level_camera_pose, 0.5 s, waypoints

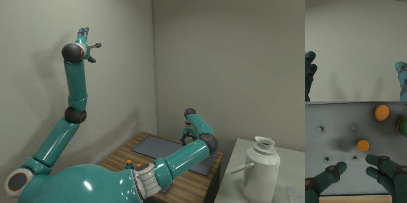R 205 687 1044, -1 100 -1, 86 0 -52, 31, tips 0 -24 146, 12 24 147, -12 24 147. L -305 26 936, -5 -8 100, 12 99 8, 126, tips 0 75 145, 12 -74 147, -12 -74 147. Base. Camera 756, -2 33 94, 100 5 0
R551672511499600499586500448031t500500500i500500500m500500500 L424506484495492600512599508126t500500500i500500500m500500500 B500500500

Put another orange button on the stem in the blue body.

R557675514500600500586500449031
